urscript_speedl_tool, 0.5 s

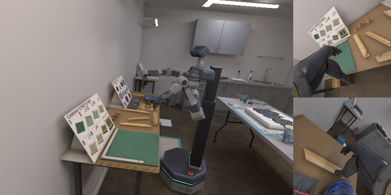R 2 497 1968, 0 100 3, 6 -3 100, 65, tips 15 7 124, 24 87 125, 6 87 125, -10 40 66, -22 39 60. L 152 407 1062, 0 100 0, 99 0 12, 96, tips 15 12 123, 21 -106 124, 4 -106 125, -13 -107 122, -28 -104 102. Base. Camera 626, 3 31 95, 100 -9 0

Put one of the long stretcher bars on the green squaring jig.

speedl(in_tool([0.007, -0.006, 0.127, 0.00, 0.00, 0.00]), a=5) # right
rq_move(82) # right
set_thumb([0.000, 0.000, 0.000]) # right
set_index([0.000, 0.000, 0.000]) # right
set_middle([0.000, 0.000, 0.000]) # right
set_ring([0.000, 0.000, 0.000]) # right
set_little([0.000, 0.000, 0.000]) # right
speedl(in_tool([0.000, -0.001, 0.000, 0.00, 0.00, 0.00]), a=5) # left
rq_move(0) # left
set_thumb([0.000, 0.000, 0.000]) # left
set_index([0.000, 0.000, 0.000]) # left
set_middle([0.000, 0.000, 0.000]) # left
set_ring([0.000, 0.000, 0.000]) # left
set_little([0.000, 0.000, 0.000]) # left
set_base([0.000, 0.000, 0.000])
